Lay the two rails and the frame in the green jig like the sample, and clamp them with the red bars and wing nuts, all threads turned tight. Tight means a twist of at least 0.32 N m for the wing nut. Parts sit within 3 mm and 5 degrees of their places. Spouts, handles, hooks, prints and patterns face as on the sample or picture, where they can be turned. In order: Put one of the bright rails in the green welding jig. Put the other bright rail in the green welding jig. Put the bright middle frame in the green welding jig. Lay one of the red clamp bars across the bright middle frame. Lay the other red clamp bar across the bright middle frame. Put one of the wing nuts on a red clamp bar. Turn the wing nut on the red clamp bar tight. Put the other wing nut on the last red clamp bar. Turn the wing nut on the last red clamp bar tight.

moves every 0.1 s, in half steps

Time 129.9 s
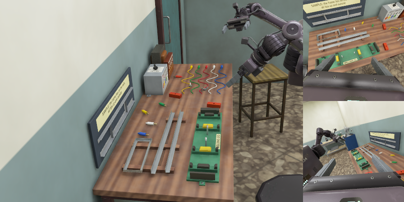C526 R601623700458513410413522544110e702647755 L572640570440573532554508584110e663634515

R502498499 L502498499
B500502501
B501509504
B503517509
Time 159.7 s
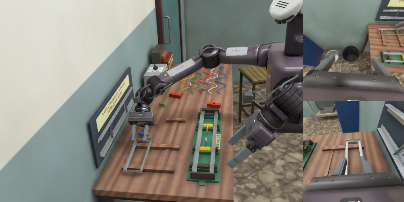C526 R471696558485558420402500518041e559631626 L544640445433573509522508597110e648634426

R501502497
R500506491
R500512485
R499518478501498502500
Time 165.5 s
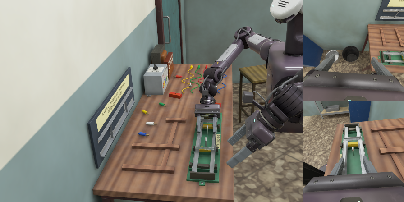C526 R545700570484558420402500520055e610626670 L544640446433573509522508597110e648633425

R502508499
R503508501
R503508501e500510500
R501508502e500512500
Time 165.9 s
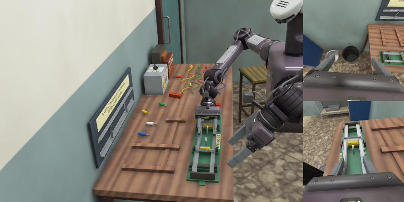C526 R545702570484558420402500520055e609627670 L544640446433573509522508597110e647634425

R501510502
R502506499
R502502499
hold
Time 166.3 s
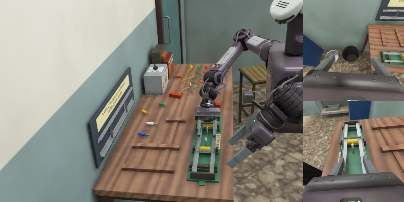C526 R545704570484558420402500520055e609628669 L544640446433573509522508597110e647634425

hold
R503498501500500500490
hold
hold
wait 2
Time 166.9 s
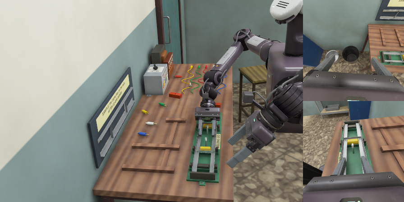C526 R545703570484558420402500520045e609628669 L544640446433573509522508597110e647634425

hold
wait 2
R502494499
R502484499
R503470501
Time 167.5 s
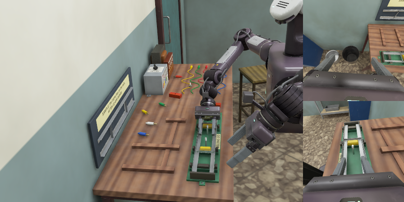C526 R545702570484558420402500520045e609628670 L544640446433573509522508597110e647634425

R501458502
R500452511500504500500
R497452523498510501500
R492460545498522501500
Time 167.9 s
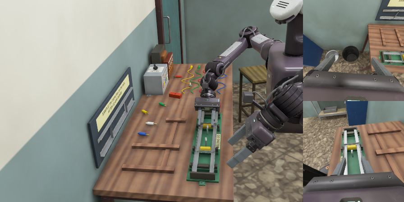C526 R544691574479557421403499526045e616626671 L543640445433573509522508597110e647634425

R485470568500532500500
R479480590500542500500
R477490609500550500500
R475494619500554500500
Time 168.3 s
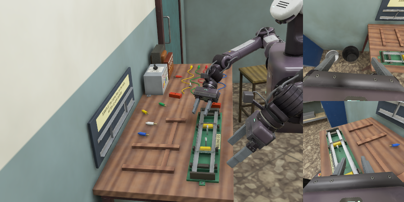C526 R539687595453557433418500557045e637629672 L544640446433573509522508597110e647634425

R474494622502556499500
R474496622502554499500
R476498623500554500500e559516480
R477500624500556500500e549518482
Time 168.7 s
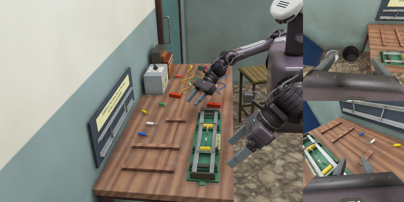C526 R534687619432558455444500583045e653632668 L544640446433573509522508597110e647633425

R479502624500556500500e533516485
R481504623500556500500
R480506625500556500500
R482510626500554500500
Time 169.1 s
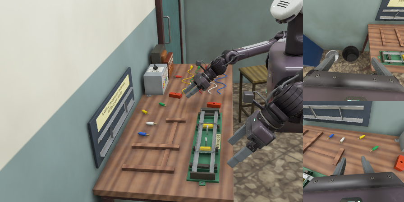C526 R528688651419558491489501599045e658634666 L544640446433573509522508597110e647633425

R483510624500556500500
R483510624502556499500e474498510
R485512623502554499500e466498513
R487514613500550500500
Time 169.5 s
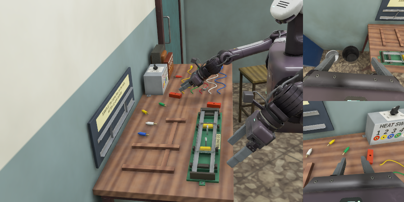C526 R525691676422558521526500597045e653633668 L544640446433573509522508597110e647634425

R490516594500544500500
R495518570500534500500
R496522550502524499500
R499524527502512499500
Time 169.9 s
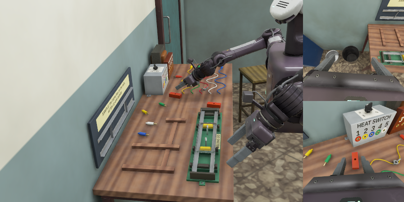C526 R523695693430559541551500586045e645631670 L544640446433573509522508597110e647634425

R501526508500504500500
R503520501500502500500
R502512499
hold
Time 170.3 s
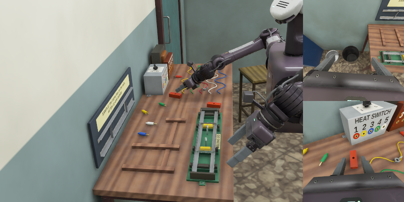C526 R523700695431559543553500585045e642630671 L544640446433573509522508597110e647634425

hold
R501498497
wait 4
R501498497
hold
hold
hold
R495504502
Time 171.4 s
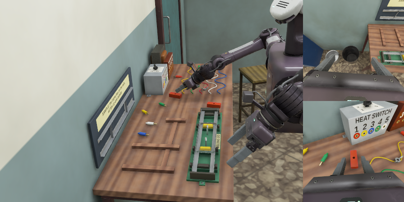C526 R523700694431559543553500585045e642630671 L544640446433573509522508597110e647634425

R488510508
R482518513500498500500
R480522514
R483524510
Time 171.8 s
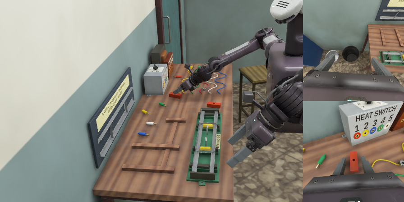C526 R519704697431559542552500585045e636629672 L544640446433573509522508597110e647634425

R487522506
R491518504
R494514505500500500460
R498510501500500500460
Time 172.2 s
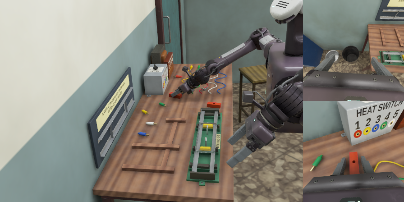C526 R516709698431559542552500586045e631629672 L544640446433573509522508597110e647634425

R502506499500500500460
R502502499
hold
R502498499501500502467
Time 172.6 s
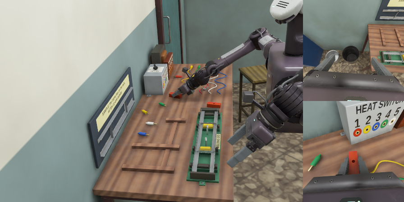C526 R516710698431559542552500586026e630629672 L544640446433573509522508597110e647634425

hold
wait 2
R502498499500500500500
hold
hold
